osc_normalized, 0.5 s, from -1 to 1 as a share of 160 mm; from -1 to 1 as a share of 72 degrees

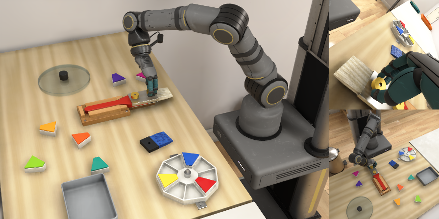R 380 -152 48, 0 0 -100, 4 100 0, 19, tips 13 24 104, 18 55 105, 3 55 104. Base. Camera 716 878 843, -27 -73 -63, -94 35 0

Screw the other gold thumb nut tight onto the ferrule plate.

[-0.015, 0.000, -0.010, 0.001, 0.007, -0.729, 0.91, 0.009, 0.028, -0.006, 0.004, -0.020, -0.005, 0.000, -0.014, 0.001, 0.000, 0.000, 0.000]
